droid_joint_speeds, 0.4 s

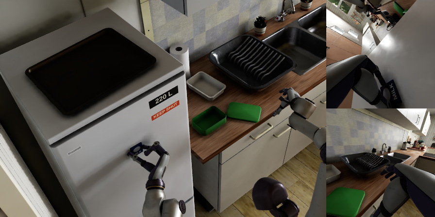R joints 13 23 91 -68 13 92, 666 -453 1063, 47 28 -84, 68 -72 15, 106, tips 17 -19 132, 29 121 134, 5 123 134, -18 122 131. L joints -24 -21 125 3 -21 -116, 451 268 1342, 91 32 25, -31 95 -9, 37, tips 15 13 135, 22 -46 129, 5 -36 98, -11 -30 88. Camera -399 378 2396, 68 -16 -72, -32 -94 -10

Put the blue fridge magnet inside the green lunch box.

[0.00, 0.00, 0.00, 0.00, 0.00, 0.00, 0.00, 0.000, 0.000, 0.000, 0.000, 0.000, 0.000, 0.000, 0.000, 0.000, 0.000, 0.000, 0.000, -0.17, 0.10, -0.09, 0.44, -0.02, -0.43, 0.77, 0.000, 0.000, 0.000, 0.000, 0.000, 0.000, 0.000, 0.000, 0.000, 0.000, 0.000, 0.000]
